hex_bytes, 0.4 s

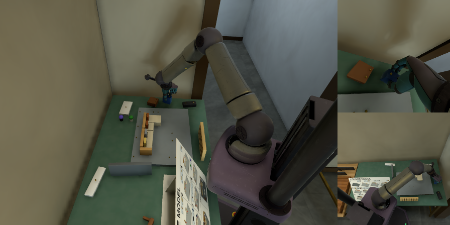R 25 816 1017, 0 100 0, 39 0 92, 24, tips 15 28 124, 24 67 125, 6 67 125, -10 42 56, -22 42 51. Base. Camera 889, 3 68 73, 100 -4 0

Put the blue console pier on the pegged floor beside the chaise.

9134A478381880D4DAE6D800800800800800800800800800800800800800800800800800800
